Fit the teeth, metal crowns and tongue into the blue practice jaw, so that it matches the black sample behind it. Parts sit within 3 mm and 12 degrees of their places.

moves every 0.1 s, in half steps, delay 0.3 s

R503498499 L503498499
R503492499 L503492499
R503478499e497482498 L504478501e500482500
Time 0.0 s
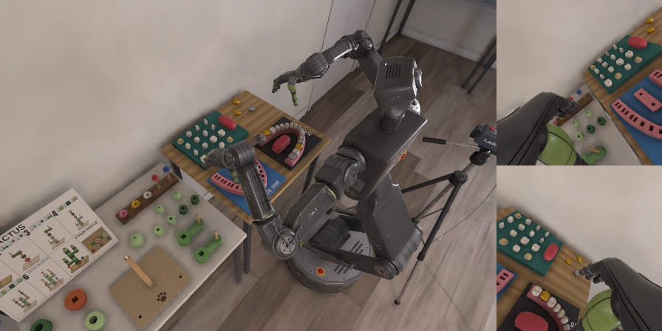C552 R540696493500600501429500571096t515488623i521606624m504606625r487607622l472604602e612659528 L482706403500600499570499429096t515512623i521394624m504394625r487393622l472396602e528710340

R504464501e498464499 L504464501e501466498
R503460502e498458499 L503458502e503462499
R503470502e498468499 L502468501e503472499
R503484499
L503496499
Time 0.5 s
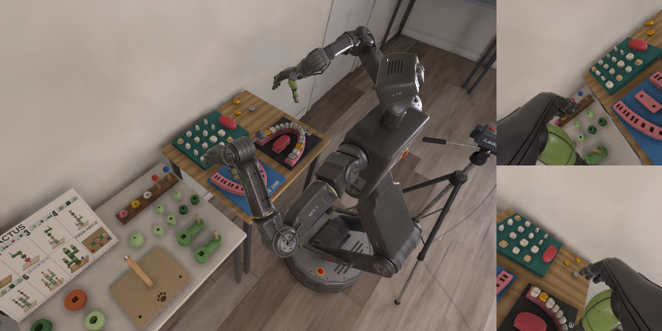C552 R540690493500600501429500571096t515488623i521606624m504606625r487607622l472604602e613653528 L482700403500600499570499429096t515512623i521394624m504394625r487393622l472396602e528703340

hold
hold
hold
hold
B501500504
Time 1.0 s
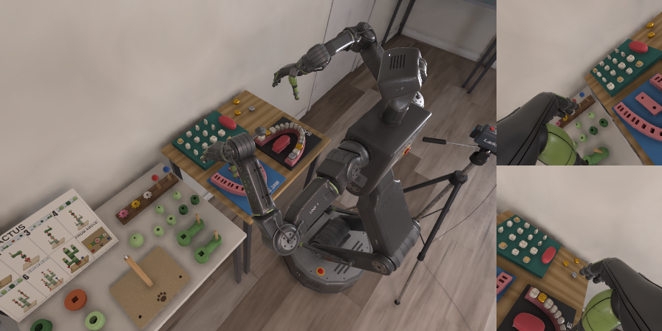C552 R540688492501600501429500571096t515488623i521606624m504606625r487607622l472604602e612651528 L482698403500600499571499429096t515512623i521394624m504394625r487393622l472396602e528702340

B503501513
B506502524
B509502533
B511502542
B513503551
B515504558
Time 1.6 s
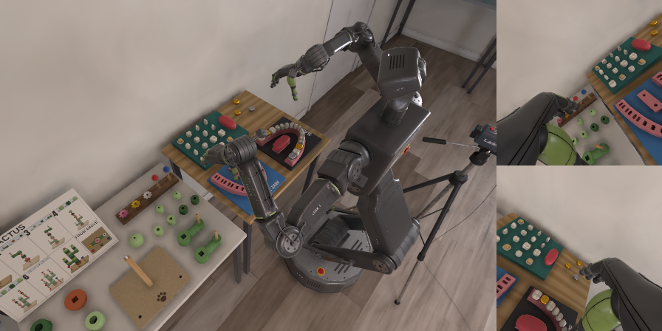C552 R535688489500600501426500567096t515488623i521606624m504606625r487607622l472604602e604651528 L482698397500600499574499433096t515512623i521394624m504394625r487393622l472396602e532702335

B517505565
B518506571
B519506575
B520506579
B521506580
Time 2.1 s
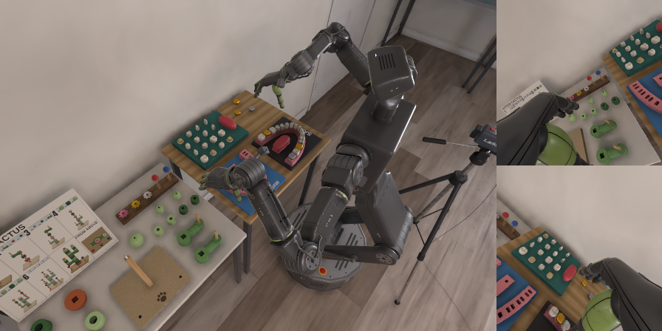C552 R520688475500600501415500552096t515488623i521606624m504606625r487607622l472604602e582651526 L484698374500600499585499447096t515512623i521394624m504394625r487393622l472396602e544702324

B521506581
B520506582
B520506580
R504498501 B519506576
B518505572
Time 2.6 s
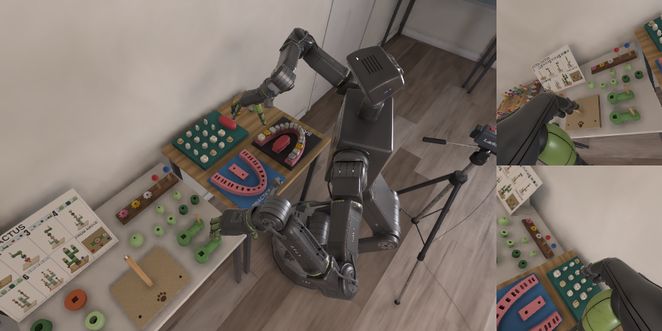C552 R501688446500600501403500525096t515488623i521606624m504606625r487607622l472604602e546651513 L496698340501600500597499474096t515512623i521394624m504394625r487393622l472396602e568702309

B517505566
B516504559
B514504552
B511503544
B509502536
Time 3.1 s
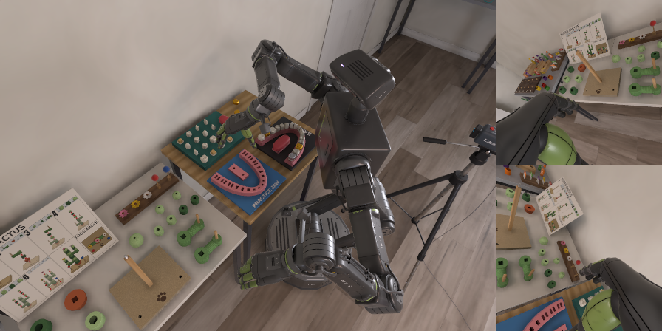C552 R491688412500600501400500495096t515488623i521606624m504606625r487607622l472604602e512651488 L519698310501600500600499504096t515512623i521394624m504394625r487393622l472396602e598702301

B506501526
B504501515
hold
hold
hold
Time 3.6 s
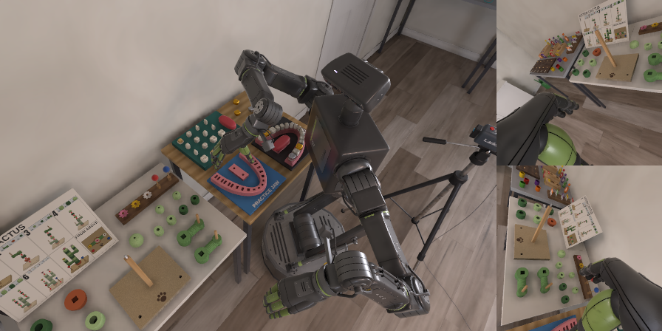C552 R490688397500600501402500482096t515488623i521606624m504606625r487607622l472604602e503651477 L531698299501600500598499517096t515512623i521394624m504394625r487393622l472396602e609702301

hold
hold
hold
Ri499500500m500491500r500498500
Ri497500500m500470494r500475500l501490505
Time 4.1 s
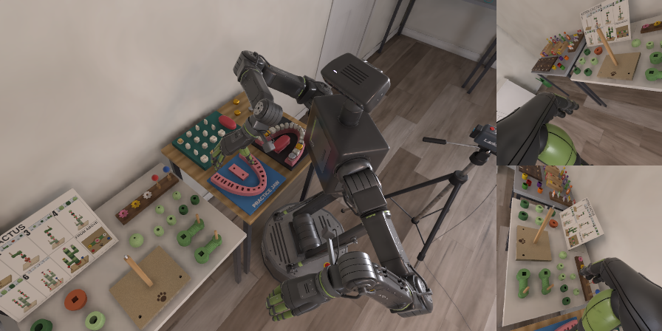C552 R490688396500600501402500481096t515488623i521606624m504606625r487607622l472604602e502651476 L532698298501600500598499518096t515512623i521394624m504394625r487393622l472396602e610702301

Ri495500500m501447474r501445484l504460505
Ri495500500m502449453r502440459l507438484
Rm502469457r503461446l506447457
Rr501487461l503474456
Rr501499483l500497472
Rm500500497r500500495l500501493
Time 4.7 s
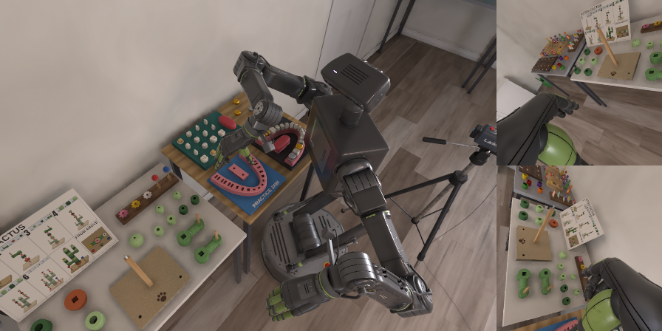C552 R490688396500600501402500481076t515488623i517605624m505553600r488553606l476564607e502651476 L532698298501600500598499518096t515512623i521394624m504394625r487393622l472396602e610701301

Rm500500499l501500498
Rr500500499l501500498
R503500502498500499500
R507502500495500494500
R513506499492500487500e497506505
R519512496487500479500e496506509
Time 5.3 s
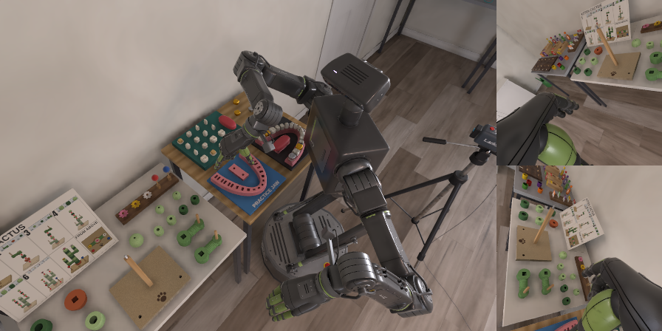C552 R490688396500600501402500481072t515488623i515605624m506544575r490540566l479538562e502651476 L532698298501600500598499518096t515512623i521394624m504394625r487393622l472396602e610701301

R528514495484500474500e493510514
R534514492479502466500e490516518
R541512489475504459500e490520522
R547506488471506454500e488522528
R554498488468510447500e487526530
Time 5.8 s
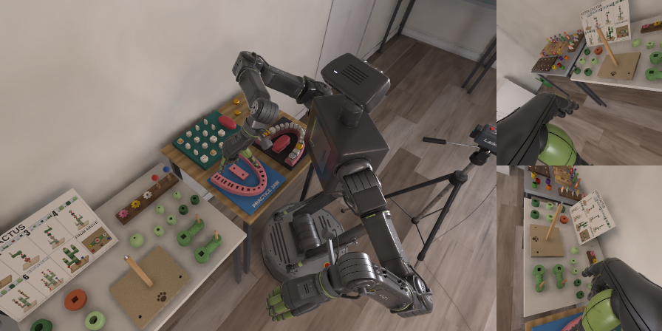C552 R496691394517598490403515481072t515488623i515605624m506544575r490540566l479539560e500654480 L532698298501600500598499518096t515512623i521394624m504394625r487393622l472396602e610701301

R557488488465512437500e488530535
R557476488463516431500e487536540
R553458490461520425500e489536541
R546442493463524416500e491538545
R533426498464528410500e494540547
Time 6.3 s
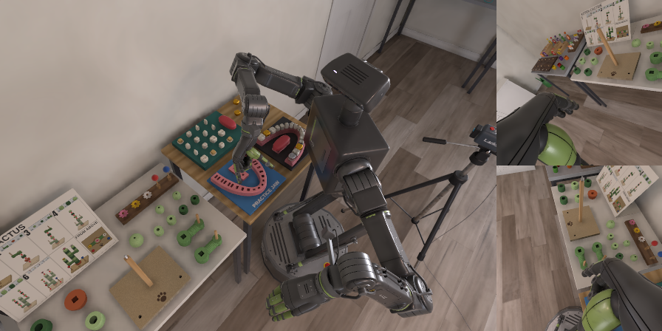C552 R509691389554576464416549479072t515488623i515605624m506544575r490540566l479539560e498659487 L532698298501600500598499518096t515512623i521394624m504394625r487393622l472396602e610702301

R515414503465532406500e497544551
R492404512467534400500e498548552
R466400521469536394500e502550557
R438406530470538388500e508546556
R412418539474538383500e512544557
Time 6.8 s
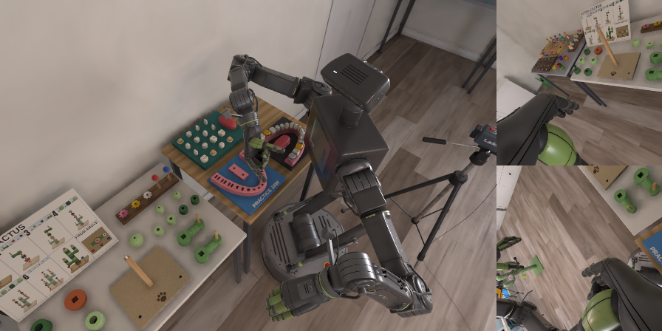C552 R520672385573505432466589469072t515488623i515605624m506544575r490540566l479539560e496669500 L532698298501600500598499518096t515512623i521394624m504394625r487393622l472396602e610702301

R390436551476538379500e515548556
R375460562478538380500e519548557
R363490573481538378500e525542559
R360522581481538378500e528544555
R367548588483538379500
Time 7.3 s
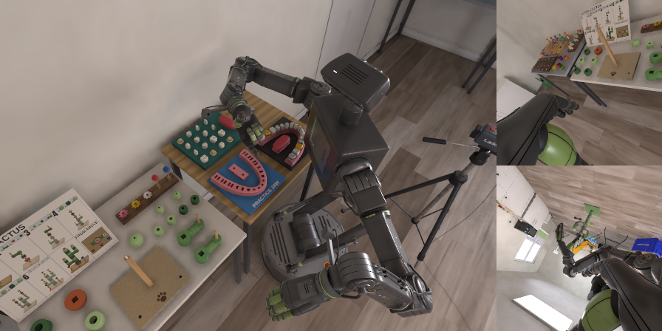C552 R499647393508436424542572444072t515488623i515605624m506544575r490540566l479539560e498681516 L532698298501600500598499518096t515512623i521394624m504394625r487393622l472396602e610702301

R378574593484538382500
R390598601485540388500e537532549
R408612607487542392500e537530545
R430622610489542396500e538524543
R457628606492540402500e539520542
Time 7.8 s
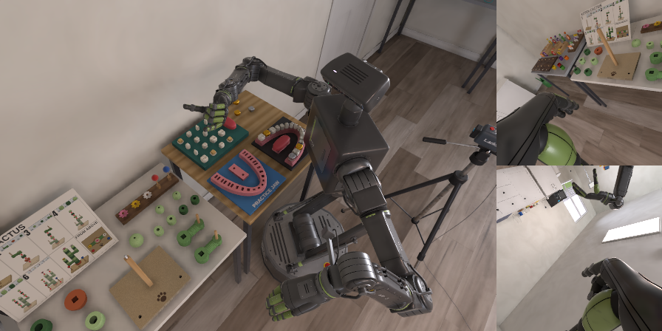C552 R459656416421469448556495418072t515488623i515605624m506544575r490540566l479539560e506691531 L532698298501600500598499518096t515512623i521394624m504394625r487393622l472396602e610702301

R484628601493538408500e537514535
R508622595495536412500e536510532
R528614587499532417500e536508532
R543600578499528424500e536500529
R553588568500526432500e532502524
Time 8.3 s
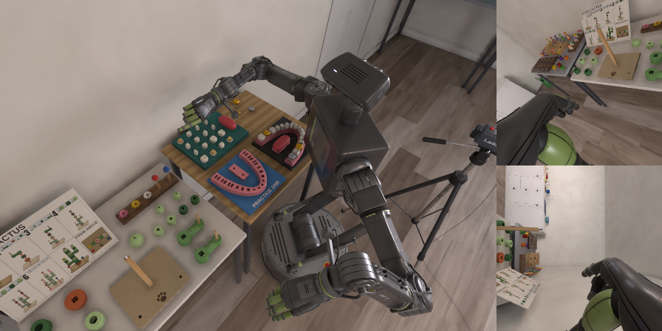C552 R442693446415549480496458410072t515488623i515605624m506544575r490540566l479539560e517697542 L532698298501600500598499518096t515512623i521394624m504394625r487393622l472396602e610702301

R559572559501522438500e528504519
R560560551502518443500
R556546543504516452500
R548536536503514461500
R543526529503510468500
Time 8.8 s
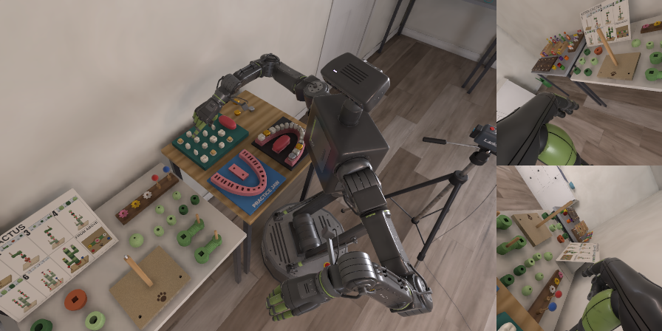C552 R457723467468595496446478418072t515488623i515605624m506544575r490540566l479539560e528698551 L532698298501600500598499518096t515512623i521394624m504394625r487393622l472396602e610702301

R534518521503506475500
R523510513501504484500
R512504508
R505500503501502498500
hold
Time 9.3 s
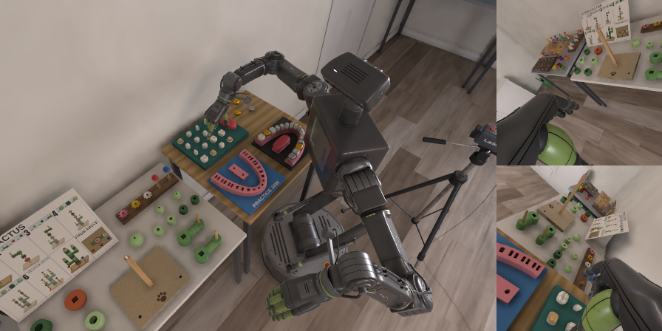C552 R469731475496600500435497424072t515488623i515605624m506544575r490540566l479539560e531697553 L532698298501600500598499518096t515512623i521394624m504394625r487393622l472396602e610702301

R500498500500500500500
hold
hold
hold
R481506506t500503501i500494501
R464516510t500512502i500483502
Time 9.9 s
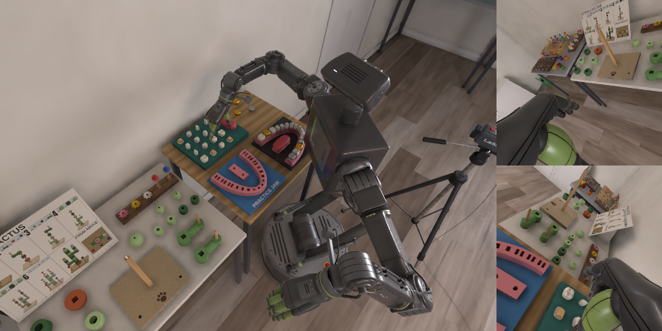C552 R471731476500600500434500425072t515488623i515605624m506544575r490540566l479539560e532697553 L532698298501600500598499518096t515512623i521394624m504394625r487393622l472396602e610702301

R458540512t500511501i500483501
R462562510t500513500i500487500
R473576508t500509500i500489500
R485574504t500511500i500487500
R496564502498500499500t500513500i500488500
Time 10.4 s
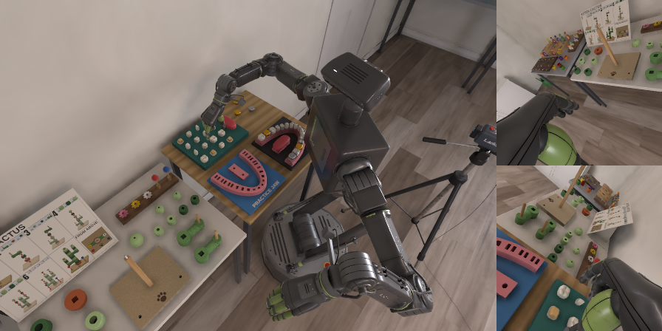C552 R464738477500600500434500425053t515499625i515589625m506544575r490540566l479539560e529699552 L532698298501600500598499518096t515512623i521394624m504394625r487393622l472396602e610702301

R499546502i500495500
R502524501t500510500i500497500
R502508501t500502499i500494499m500500499l500500499
Rt501516497i502479495m500500497r500500498l500500498
Rt500504499i500496499m500500499r499500500l500500499
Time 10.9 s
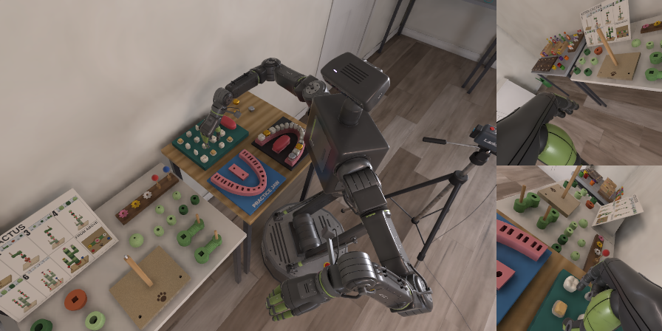C552 R461754478501600500434500425029t515515625i515575625m506544575r490540566l479539560e529704550 L532698298501600500598499518096t515512623i521394624m504394625r487393622l472396602e610702301

Rt501519496i502486496m500500499r500500498l500501498
Rt499495502i498512503m500500502r500500501l500500501
R502496501
Ri498513503
R501496503
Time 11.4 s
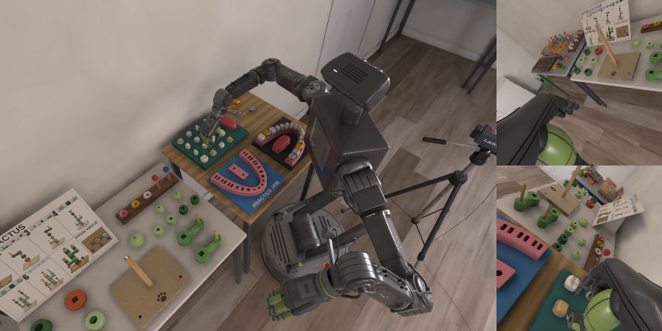C552 R461755478501600500434500425007t516530622i517560622m506543573r490540564l479539558e529705550 L532698298501600500598499518096t515512623i521394624m504394625r487393622l472396602e610702301

Rt500498500
hold
hold
R497516501
R492532502
R493544500501500503500
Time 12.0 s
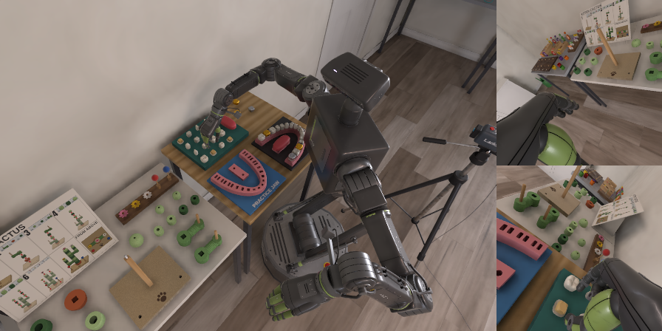C552 R461754478501600500434500425023t515520625i515573626m506543574r490540566l478539560e529705550 L532698298501600500598499518096t515512623i521394624m504394625r487393622l472396602e610702301

R497548501
R502546501
R502536501
R502520501
hold
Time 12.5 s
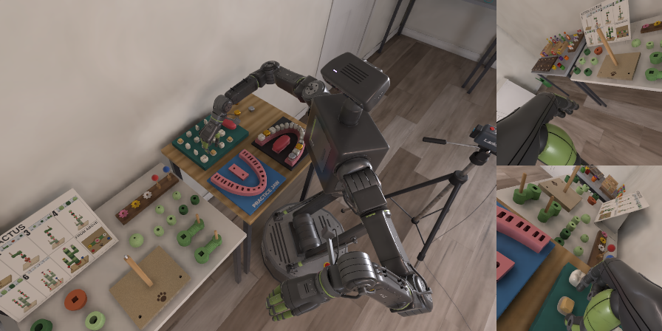C552 R459766478500600500434500425023t515520625i515573626m506543574r490540566l478539560e529709549 L532698298501600500598499518096t515512623i521394624m504394625r487393622l472396602e610702301

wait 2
R500498500
R499500502498500499500
R499502502
R500504500
R500504500
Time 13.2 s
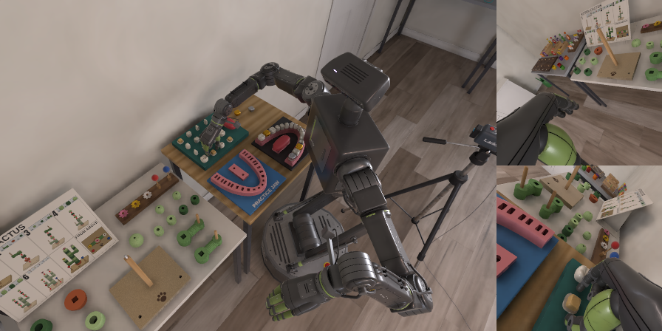C552 R459769478500600500434500425023t515520625i515573626m506543574r490540566l478539560e529710549 L532698298501600500598499518096t515512623i521394624m504394625r487393622l472396602e610702301

R502504501
R502498501
hold
hold
hold
hold
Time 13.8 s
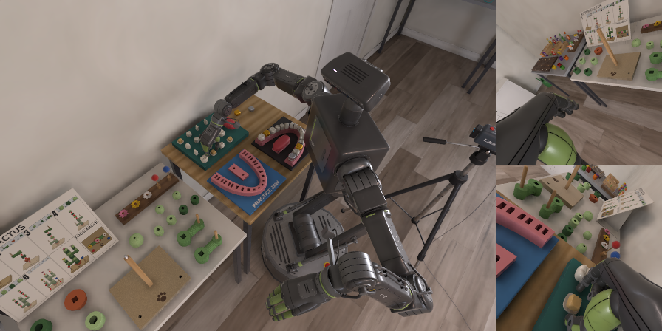C552 R459769478500600500434500425023t515520625i515573626m506543574r490540566l478539560e528710548 L532698298501600500598499518096t515512623i521394624m504394625r487393622l472396602e610702301

hold
R502496501
R502494501
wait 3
Rt500506500i500494500
hold
Rt500506500i500493500
Rt500505500i500493500
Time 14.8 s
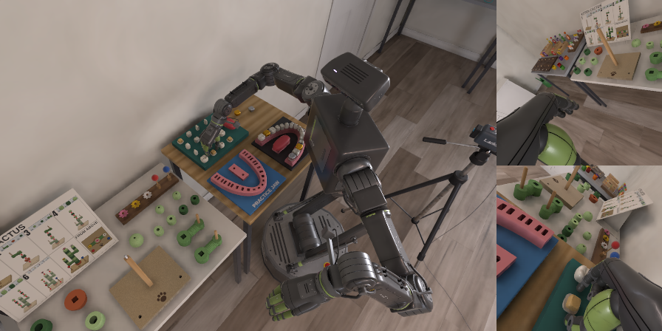C552 R459769478500600500434500425023t515520625i515573626m506543574r490540566l478539560e528710548 L532698298501600500598499518096t515512623i521394624m504394625r487393622l472396602e610702301

Rt500505500i500493500
Rt500505500i501493500
Rt500502500i501493500
Rt500502499i500496499
Rt501507498i501493497m500500499r500500499l501501499
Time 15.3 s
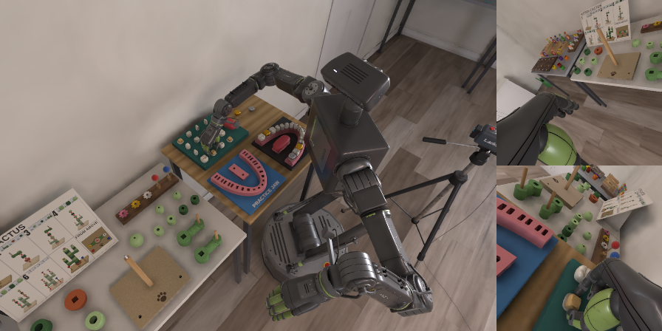C552 R459769478500600500434500425011t515528625i515564626m506543574r490540566l478539560e528710548 L532698298501600500598499518096t515512623i521394624m504394625r487393622l472396602e610702301

Rt501511497i501492497m500500497r500500497l501500497
hold
Ri501492498m500500497r500500497l501500497
Rt501509498m500500497r500500497l501500497
Rm500500497
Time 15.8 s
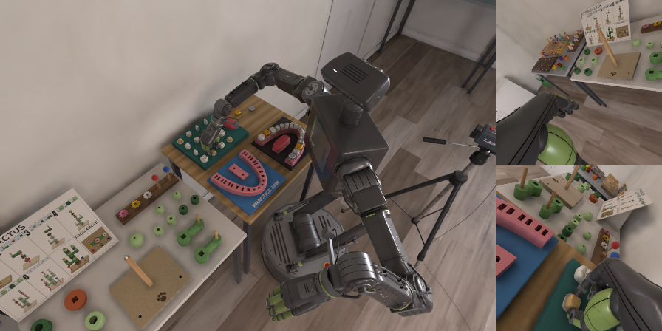C552 R459769478500600500434500425008t515529624i515560626m506544573r490540564l479539558e528710548 L532698298501600500598499518096t515512623i521394624m504394625r487393622l472396602e610702301

Rm500500497r500500497l500500498
R501486503
R501464503m500500497r500501498l500501498
R502438494
R505420482
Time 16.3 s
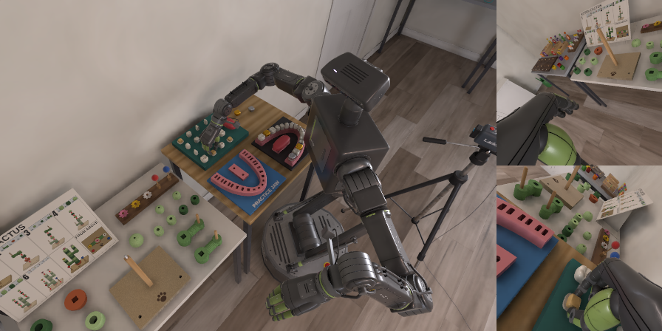C552 R459769478500600500434500425008t515530624i515561626m506544568r490540560l479539554e528709549 L532698298501600500598499518096t515512623i521394624m504394625r487393622l472396602e610702301

R510426456500498500500m500500497r500501499l500501499
R518452425501496498500
R523474402500494500500
R525490393i502491497m500501499r499501499l500501499
R525498393500496500500
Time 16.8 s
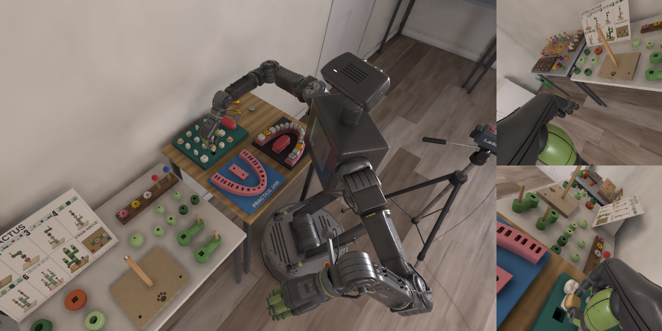C552 R460754474500600499435499424008t515530624i515561626m507544565r490541558l479540553e526706548 L532698298501600500598499518096t515512623i521394624m504394625r487393622l472396602e610702301

R524500400500496500500e450518439
R519512426500496500500
R509530465
R505534493
R503518502
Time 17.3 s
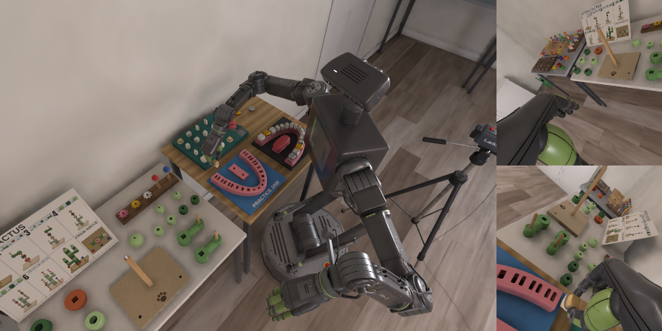C552 R466751446500600500438500422008t515530624i516560626m507545563r490542557l478542551e513712534 L532698298501600500598499518096t515512623i521394624m504394625r487393622l472396602e610702301

hold
hold
hold
R501500503496500502500
R499504504492500502500
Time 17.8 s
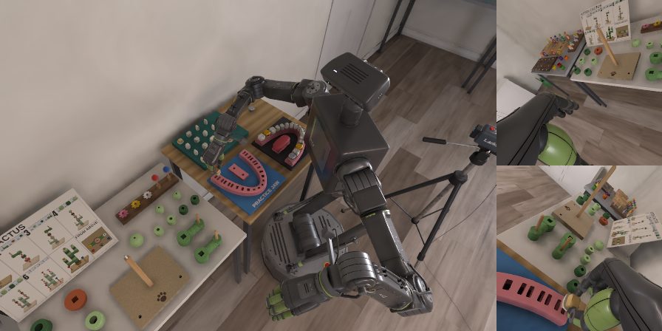C552 R467757441500600500439500421008t515530624i516560626m507545563r490542557l478542551e511715530 L532698298501600500598499518096t515512623i521394624m504394625r487393622l472396602e610702301

R498508506490500500500
R499510504
R501510503
R502510501499500502500
R502510501
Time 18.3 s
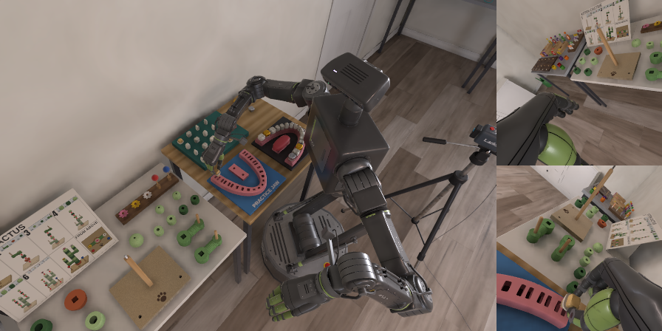C552 R467758441500600495439496421008t515530624i516560626m507545563r490542557l478542551e513716532 L532698298501600500598499518096t515512623i521394624m504394625r487393622l472396602e610702301

R501510503
R501510503
R501510503
R501510503t502509498i500491498r500501499
R502510501
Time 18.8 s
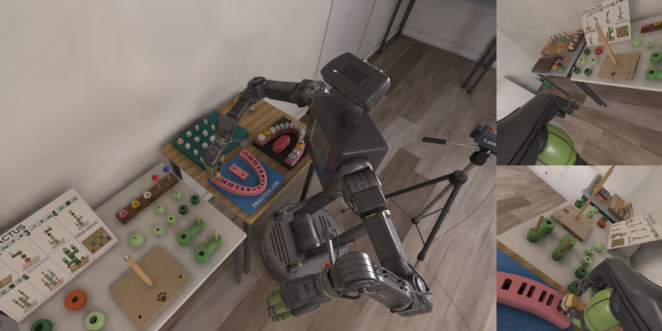C552 R467761441499600494439495421008t515530624i516560626m507545563r490542557l478542551e514718532 L532698298501600500598499518096t515512623i521394624m504394625r487393622l472396602e610702301

R502510501
R502510501
R501508503
R501508503
R501508503
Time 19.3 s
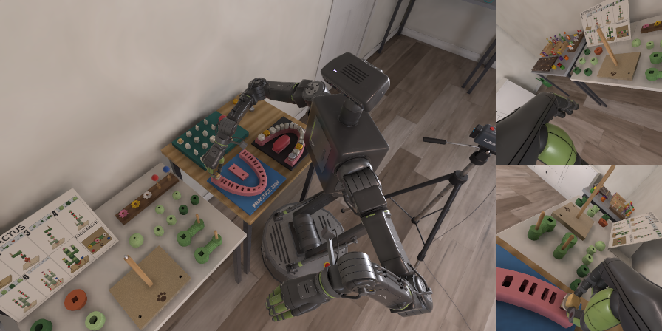C552 R467764441499600495439495421008t516530624i515561626m507545563r490543556l478542551e514719532 L532698298501600500598499518096t515512623i521394624m504394625r487393622l472396602e610702301

R502506501
R502504501
hold
hold
R501500503t501506499i501494498
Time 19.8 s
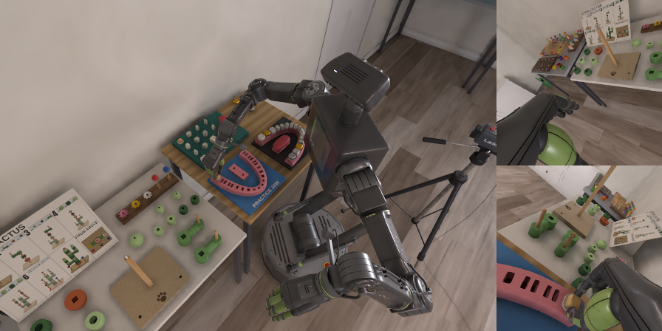C552 R467767441499600495439495421008t516530625i515560626m507545563r490543556l478542551e515720532 L532698298501600500598499518096t515512623i521394624m504394625r487393622l472396602e610702301

R501498503t500502500i500498500
Rt500499500i500501500
R501494503t500497500i500503500
R501478503t500495499i499506499m500500501r500500501
R498462506500502500500t500484499i500517498m500501503r500498504l500500503
R486452524503502499500t500489500i500514499m500499507r500499503l500499504
R472450548503502499500t499494500i500509500m500499504r500498507l501497504
R457466570503504499500m500498507l501498504
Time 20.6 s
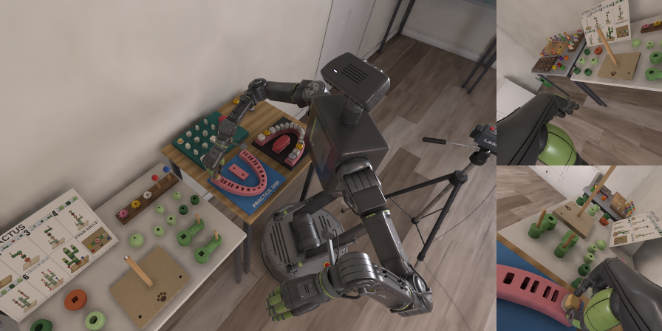C552 R467764441499600495439495421015t516526624i515565626m507545564r490543557l478542551e514718532 L532698298501600500598499518096t515512623i521394624m504394625r487393622l472396602e610702301

R450488584506506499500i500499500l500500503
R447500585506506499500m499500505r500500502l500500503
R453506577504504498500r500500502e510484517
R466516557503504499500e508488513
R481522535e505498506
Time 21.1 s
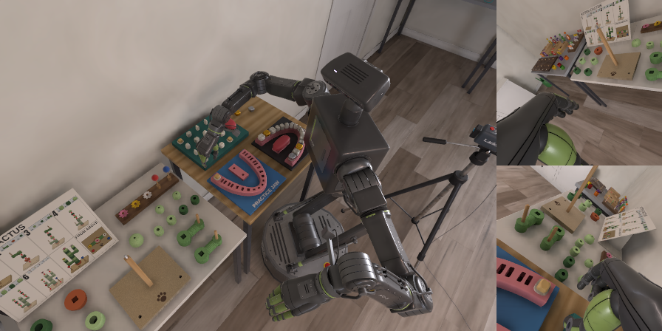C552 R458756455499600498436498423028t515517624i515577625m507543572r490540564l479539557e516713537 L532698298501600500598499518096t515512623i521394624m504394625r487393622l472396602e610702301

R493516514
hold
R502498501
hold
R502502501t500501500
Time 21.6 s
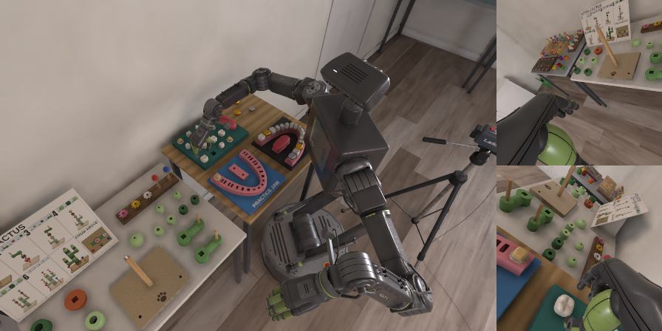C552 R450760468500600500434500425028t515517624i515576625m506544574r490540566l478539559e518711540 L532698298501600500598499518096t515512623i521394624m504394625r487393622l472396602e610702301

R504516501t500505500i500495500m500500499r500500499
R504532501t500501500i500500501m501500500r500500501
R504538501t500504500i500496500m500500499r500500499
R502536501t500499500i500501500m500500501r500500501
R502522501
hold
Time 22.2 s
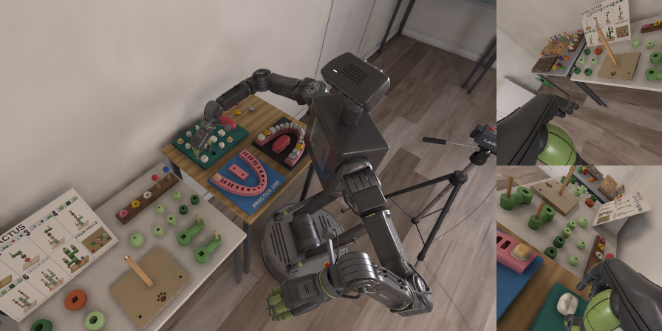C552 R450765467500600500434500425025t515519624i515575626m506544574r490540566l478539559e519713540 L532698298501600500598499518096t515512623i521394624m504394625r487393622l472396602e610702301

hold
hold
Rt500505500i500495500
hold
Ri500495500
Rt500504500i499495500
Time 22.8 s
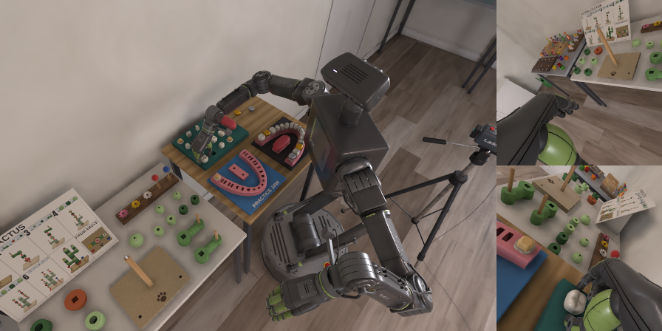C552 R451769467500600500434500425026t515519624i515575625m506544574r490540566l478539559e519714539 L532698298501600500598499518096t515512623i521394624m504394625r487393622l472396602e610702301

Rt500504500i499495500
Rt500504500i500494500
Rt500502499i501496499r500500499
Rt500506499i501492498m500500497r500500497l501500499
Rt501508498l501500497
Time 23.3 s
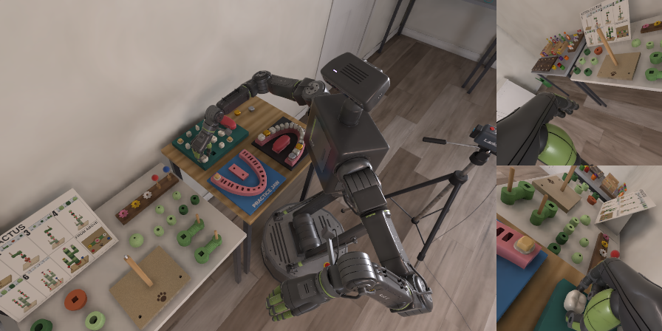C552 R451769467500600500434500425017t515525625i515569626m506544574r490540566l478539559e519714539 L532698298501600500598499518096t515512623i521394624m504394625r487393622l472396602e610702301

Rt501509498i501492498m500500497r500500497
Ri501492498m500500497r500500497
Rm500500497r500500497l500500498
Rm500500497r500500497l500501498
R502494501
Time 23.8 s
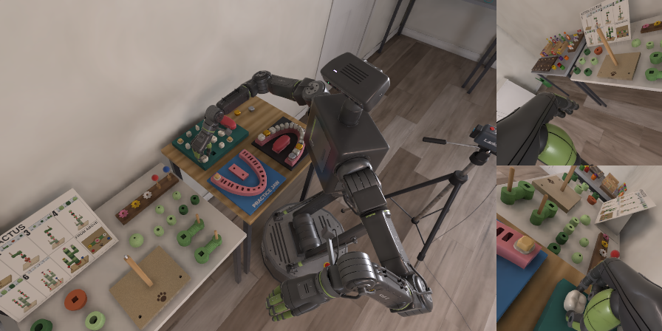C552 R450769467500600500434500425015t515525624i515567625m506544571r490540563l479539556e519714539 L532698298501600500598499518096t515512623i521394624m504394625r487393622l472396602e610702301

R502478501m500500497r500501497l500501498
R502458501
R505438496500498500500
R513426487500496500500m500501497r500501498l500501498
R531434465500492500500
